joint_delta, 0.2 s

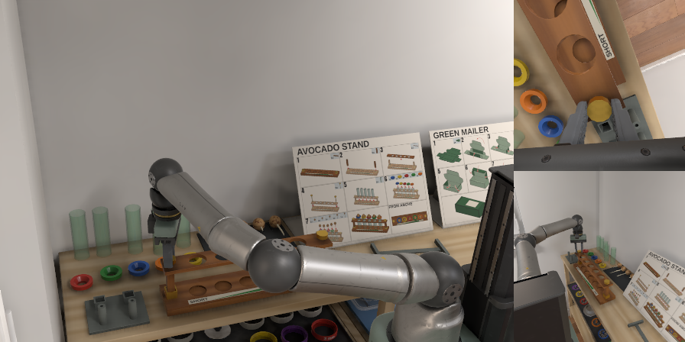R joints -5 74 -92 78 -105 -95 126, 544 -338 136, 0 0 -100, 33 94 0, 29. Torso joints 459. Base. Camera 764 866 985, -30 -84 -45, -95 32 3

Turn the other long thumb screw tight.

R500517479502520483750490 B500500500
